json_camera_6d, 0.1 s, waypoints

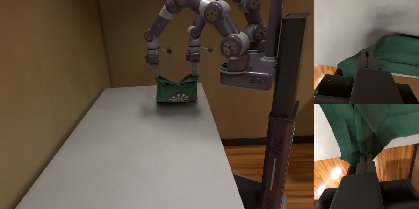R 211 -176 1345, 7 92 39, 7 -40 92, 4. L -9 -166 1363, 8 91 40, 6 -40 91, 5. Base. Camera 657, -8 -91 -40
{"right": {"position": [0.211, -0.176, 1.345], "rotation": [-0.995, 0.041, 0.091, 0.067, -0.396, 0.916], "gripper": 0.004}, "left": {"position": [-0.009, -0.166, 1.363], "rotation": [-0.995, 0.052, 0.087, 0.059, -0.403, 0.913], "gripper": 0.005}, "base": [0.000, 0.000, 0.000]}

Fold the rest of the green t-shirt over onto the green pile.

{"right": {"position": [0.211, -0.199, 1.353], "rotation": [-0.995, 0.048, 0.090, 0.063, -0.401, 0.914], "gripper": 0.002}, "left": {"position": [-0.009, -0.191, 1.372], "rotation": [-0.995, 0.053, 0.090, 0.062, -0.401, 0.914], "gripper": 0.005}, "base": [0.000, 0.001, 0.000]}
